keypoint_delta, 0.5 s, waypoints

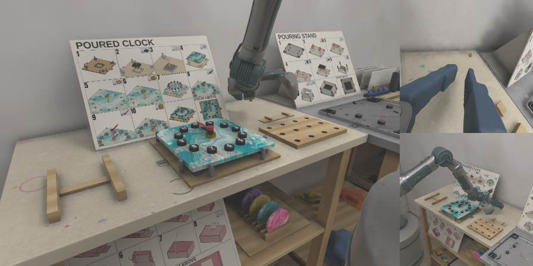R 168 222 863, 19 49 85, 98 -14 -14, 20. Base. Camera 280, -1 39 92, 100 2 0

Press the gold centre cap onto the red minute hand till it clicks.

R544521631513499501512500495 B500500500
